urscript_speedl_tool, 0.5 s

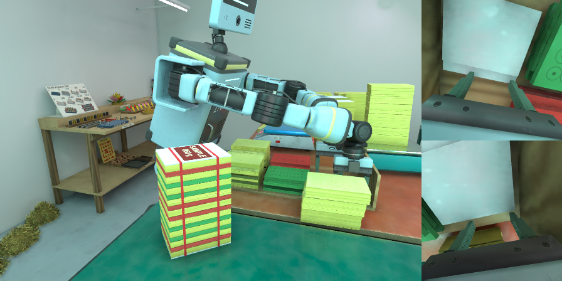R 464 421 819, -4 99 -12, 94 0 -34, 76. L 464 419 980, -1 100 -5, -94 0 34, 76. Base. Camera 464, 0 27 96, 100 2 0

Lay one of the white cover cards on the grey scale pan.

speedl(in_tool([0.016, 0.000, 0.005, 0.00, 0.17, 0.00]), a=5) # right
rq_move(78) # right
speedl(in_tool([0.001, 0.001, 0.012, 0.00, -0.17, 0.00]), a=5) # left
rq_move(79) # left
set_base([0.000, 0.000, 0.000])
